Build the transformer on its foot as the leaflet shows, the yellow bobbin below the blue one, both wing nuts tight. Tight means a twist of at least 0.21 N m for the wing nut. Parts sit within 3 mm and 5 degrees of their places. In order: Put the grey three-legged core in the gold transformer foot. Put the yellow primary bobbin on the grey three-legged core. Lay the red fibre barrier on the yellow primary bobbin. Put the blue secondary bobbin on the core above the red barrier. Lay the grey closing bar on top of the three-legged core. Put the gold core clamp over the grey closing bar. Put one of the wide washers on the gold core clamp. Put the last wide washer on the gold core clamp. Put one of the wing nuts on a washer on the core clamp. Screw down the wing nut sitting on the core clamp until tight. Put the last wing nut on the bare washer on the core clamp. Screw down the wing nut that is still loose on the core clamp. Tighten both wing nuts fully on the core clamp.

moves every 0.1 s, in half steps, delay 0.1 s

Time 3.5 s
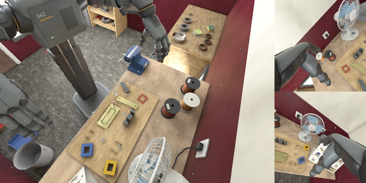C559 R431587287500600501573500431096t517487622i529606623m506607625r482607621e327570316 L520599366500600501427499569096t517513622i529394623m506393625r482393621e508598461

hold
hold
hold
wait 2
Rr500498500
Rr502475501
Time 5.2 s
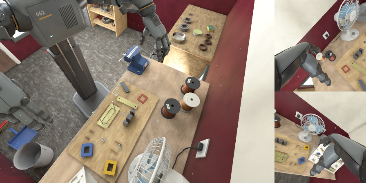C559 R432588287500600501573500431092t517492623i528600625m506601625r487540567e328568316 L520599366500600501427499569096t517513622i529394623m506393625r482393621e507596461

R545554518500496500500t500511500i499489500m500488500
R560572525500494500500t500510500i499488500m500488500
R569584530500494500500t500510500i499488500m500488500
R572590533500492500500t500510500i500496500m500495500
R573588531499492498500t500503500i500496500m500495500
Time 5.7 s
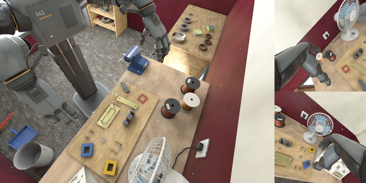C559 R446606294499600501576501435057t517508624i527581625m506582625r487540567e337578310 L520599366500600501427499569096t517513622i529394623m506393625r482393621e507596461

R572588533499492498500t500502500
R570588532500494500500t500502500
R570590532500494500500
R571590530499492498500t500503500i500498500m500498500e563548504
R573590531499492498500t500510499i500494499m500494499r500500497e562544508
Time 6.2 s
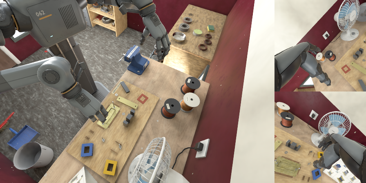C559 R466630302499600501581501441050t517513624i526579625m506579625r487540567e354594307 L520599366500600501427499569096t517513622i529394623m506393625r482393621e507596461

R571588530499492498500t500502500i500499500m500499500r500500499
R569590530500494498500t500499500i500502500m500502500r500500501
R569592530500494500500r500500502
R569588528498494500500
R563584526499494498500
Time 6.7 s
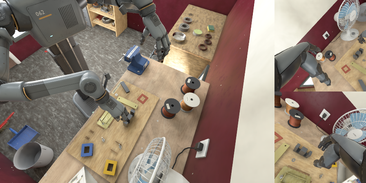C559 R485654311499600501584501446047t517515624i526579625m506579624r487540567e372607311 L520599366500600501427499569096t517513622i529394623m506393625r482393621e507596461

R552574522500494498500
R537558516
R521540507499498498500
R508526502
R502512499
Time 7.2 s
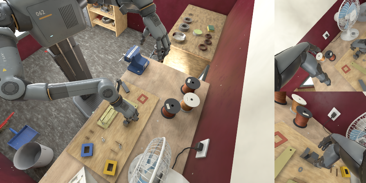C559 R496670316500600500586500450048t517515624i526579625m506579624r487540567e384615318 L520599366500600501427499569096t517513622i529394623m506393625r482393621e507596461

R500504500
hold
hold
Rt500502500i500499500
R499504498m500499500
R499512498t500511498i500495499m500495499r500500499
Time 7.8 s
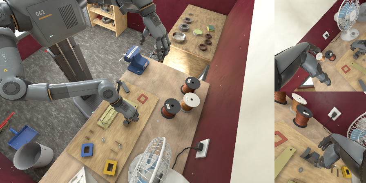C559 R496671316500600500586500450048t517515624i526579625m506579624r487540567e384616319 L520599366500600501427499569096t517513622i529394623m506393625r482393621e507596461

R500524500t500502500i500498500m500498500r500500499e503502503
R500532500t500505499i500497500m500498500
R500538500t501516497i499492499m500492498r500500498
R500542502t500502500i500499500m500499500r500500501
R500534502t500495501m500500501r500500501
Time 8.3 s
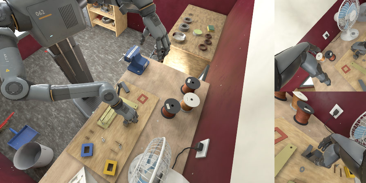C559 R496678315500600500586500450034t517524623i526574624m506575624r487540566e385618320 L520599366500600501427499569096t517513622i529394623m506393625r482393621e507596461

R500522498500500500500t500490502
Rt500494501
hold
R500500502
hold
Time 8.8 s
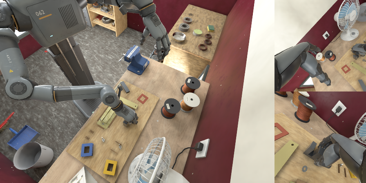C559 R496683315500600500586500450040t517519624i526575624m506575625r487540567e385620322 L520599366500600501427499569096t517513622i529394623m506393625r482393621e507596461

Rt500505500i500498501m500497500
Rt500507500i500496501m500494500
Ri500495500
Rt500506500i499493500m500494500
Rt500505500i499493500m500494500
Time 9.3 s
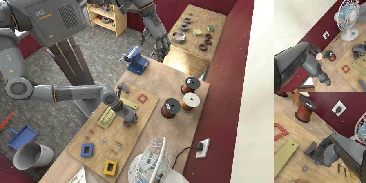C559 R496683315500600500586500450030t517524624i526571625m506570625r487540567e385620322 L520599366500600501427499569096t517513622i529394623m506393625r482393621e507596461

Rt500500499i499494500m500494500
Ri499493499m500497499
Rt500509498m500496498
Rt502525493i499489496m500490495r500500498
Rt504537486i499483494m500484493r500500497
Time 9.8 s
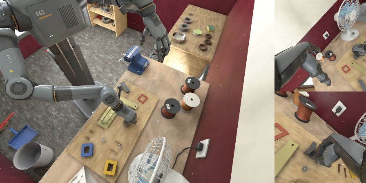C559 R497683315500600500586500450023t517525623i525564625m506565625r487540567e385620322 L520599366500600501427499569096t517513622i529394623m506393625r482393621e507596461

Rt505539483i498481493m500483492
Ri498480492m500482492r500500497
Rr500500497
hold
Rr500500497
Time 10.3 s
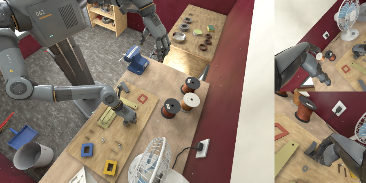C559 R496684316500600500586500450019t516529623i525564625m506565624r487540562e385620322 L520599366500600501427499569096t517513622i529394623m506393625r482393621e507596461

hold
R500494498
R500488498r500501498
R500476498
R500460502
R500438502t506537483r500501498
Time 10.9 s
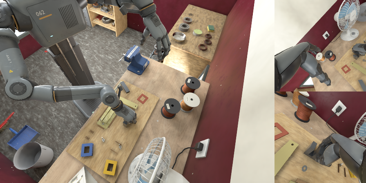C559 R496683315500600500586500450020t516529623i525564625m506565625r487541558e385620322 L520599365499600501427499569096t517513622i529394623m506393625r482393621e507596461

R495414503
R486392505e485458471
R473386508e475452467
R446400511500498500500e451460467
R416428516e425474471
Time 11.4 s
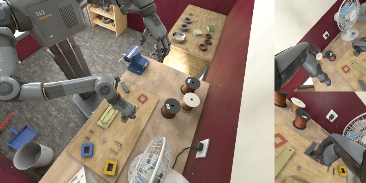C559 R493661316500600500586500450019t516529623i525565625m506565625r487542556e381611316 L520599365499600501427499569096t517513622i529394623m506393625r482393621e507596461

R392464520e405486478
R387498521500498500500e398490486
R409538518e416504499
R437566513e440520509
R466578510e468528512
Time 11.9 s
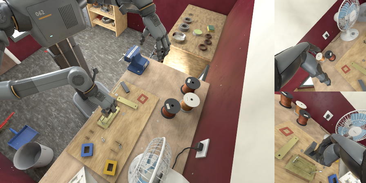C559 R468656320501600499587499451019t516529623i525565625m506565625r487542556e357608311 L519599365500600501427499569096t517513622i529394623m506393625r482393621e507596461

R488570505e491526512
R497550503
R498528501
R498508501
R500496502500498500500
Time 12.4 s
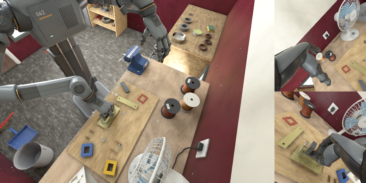C559 R464673321500600500587500451019t516529623i525565625m506565625r487542556e353615314 L520599365499600501427499569096t517513622i529394623m506393625r482393621e507596461

hold
R500494502500500500500
hold
hold
hold
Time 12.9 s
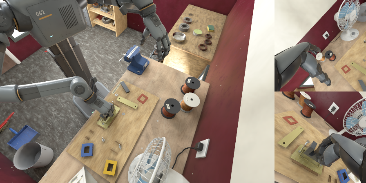C559 R464674321500600500588500452019t516529623i525565625m506565625r487542556e353615314 L520599365500600501427499569096t517513622i529394623m506393625r482393621e507596461

hold
R500492502
R499490504
hold
R498492501
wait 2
R500498502
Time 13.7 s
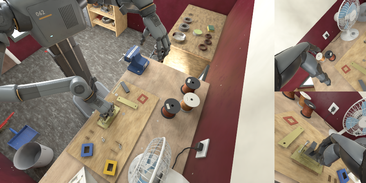C559 R464673321500600500588500452019t516529623i525565625m506565625r487542556e353615314 L520599365500600501427499569096t517513622i529394623m506393625r482393621e507596461

R499504504
R497514503
R498518501
R498520501
R500518502t507537483i498479492m500481491r500501500
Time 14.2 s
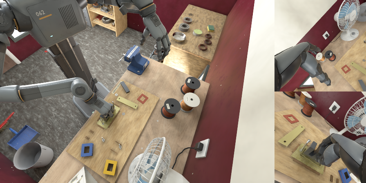C559 R464677322500600500588500452019t516529623i525565625m506565625r487542556e353617315 L520599365500600501427499569096t517513622i529394623m506393625r482393621e507596461

R500516502
R500510502500500498500
R498506501
R498502501
hold
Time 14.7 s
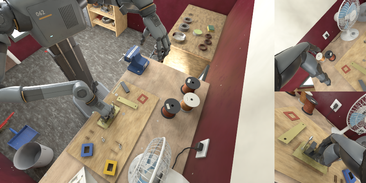C559 R464682322501600501588499452019t517529623i525565625m506565625r486543556e353619317 L520599365500600501427499569096t517513622i529394623m506393625r482393621e507596461

hold
hold
R500502502t503520494i499489497m500490496
R500500502t500499500i500499500m500499500
R497498503i500501500m500501500
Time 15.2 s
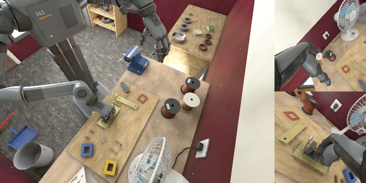C559 R464682322501600500588499452020t517528624i525565625m506565625r486543556e353620317 L520599366500600501427499569096t517513622i529394623m506393625r482393621e507596461

R498498501t500499500i500501500m500501500
R498498501t500499500i500502500m500502500
R498494501t500498500i500502500m500502500
R498484501t500492499i501508499m500508499r500499504
R500472500t500488500i501512499m500513499r500499505
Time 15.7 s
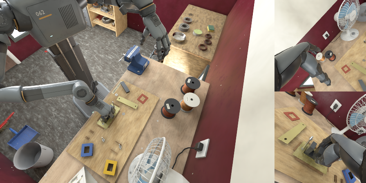C559 R464681322501600501588499452027t517525624i525569625m506569625r486543556e353619317 L520599366500600501427499569096t517513622i529394623m506393625r482393621e507596461

R501452494t500484500i501515499m500516499r500499505e502472486
R504432484500498502500t500483500i502516500m500517500r500499505
R506428458497494503500t500487500i501512500m500511500r500499505
R511436433495490503500r500499504
R515452409493486502500
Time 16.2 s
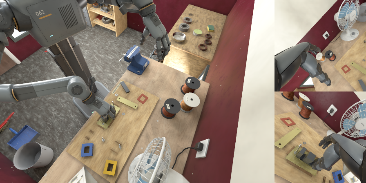C559 R465666316500600499589500454069t517504624i527590625m506590624r487541565e353611313 L520599366500600501427499569096t517513622i529394623m506393625r482393621e507596462

R514472396493484504500
R515484390493484504500r500500501
R518490389491484504500
R517498391491484504500
R517502391491484502500
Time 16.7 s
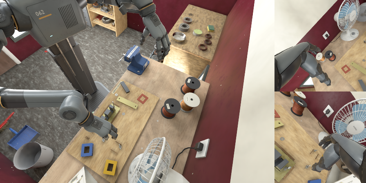C559 R469661287497600492595500468072t517502624i528591625m506591624r487540567e357602309 L520599366500600501427499569096t517513622i529394623m506393625r482393621e507596461

R517506391491484502500
R515514392491486502500
R514530403491486502500
R512546412491486502500
R508558442494490500500
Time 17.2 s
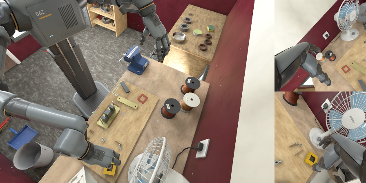C559 R474665258496599484598501482072t517502624i528591625m506591624r487540567e372601310 L520599366500600501427499569096t517513622i529394623m506393625r482393621e507596461

R505562472
R500552492
R498534500
R498516501
hold
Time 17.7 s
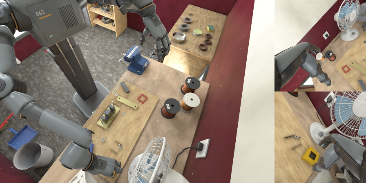C559 R475678252497598482599500485072t517502624i528591625m506591624r487540567e383606314 L520599366500600501427499569096t517513622i529394623m506393625r482393621e507596461

hold
R500500500
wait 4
R500500500
R502502499
hold
hold
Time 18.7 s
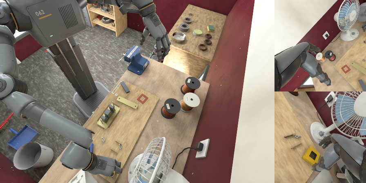C559 R475678252497598482599500485072t517502624i528591625m506591624r487540567e384606315 L520599366500600501427499569096t517513622i529394623m506393625r482393621e507596461

hold
R500504500t500501500i500499500
R500510500t500511501i500495501m500495500r500500499
R500518502t500502500i500497500m500498500r500499500
R500526500498500500500t500508500i500496500m500496500r500500499
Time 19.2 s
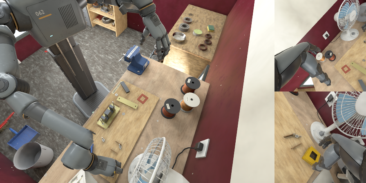C559 R475680252497598482599500485065t517507624i527588625m506589624r487540566e385607315 L520599366500600501427499569096t517513622i529394623m506393625r482393621e507596461

R500534500t501519498i499490499m500490499r500500497
R502534500t500499500i500501500m500499500r500500501
R500526500i500503500m500502500r500500501
R500520500t500487500
Rt501491500
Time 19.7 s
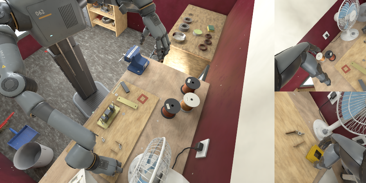C559 R475687252497598481599500485061t516509624i527587625m506586624r487540566e390610318 L519599366500600501427499569096t517513622i529394623m506393625r482393621e507596461

Rt500497500
R500498500t500501500
Rt500502500
hold
Rt500502500i500497500m500497500
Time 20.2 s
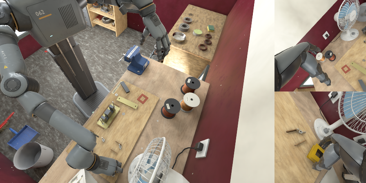C559 R475688252497598481599500485065t517506624i527587625m506587624r487540566e391610319 L520599366500600501427499569096t517513622i529394623m506393625r482393621e507596461

Rt500504500i500495500m500495500
Rt500504500
Rt500504500i500495500m500495500
Rt500504500i500495500m500495500
Rt500504500i500495500m500495500
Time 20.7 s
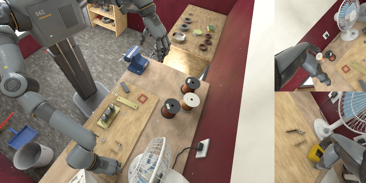C559 R475688252497598481599500485055t517510624i527582625m506581624r487540566e391610319 L520599366500600501427499569096t517513622i529394623m506393625r482393621e507596461

Rt500500499i500499500m500500501
Rt500508500i500497500m500497500r500500499
Rt501516498i500494499m500494498r500500497
Rt501521498i499491499m500491498
Rm500491498r500500497
Rt501521498i499489499m500489498r500500497
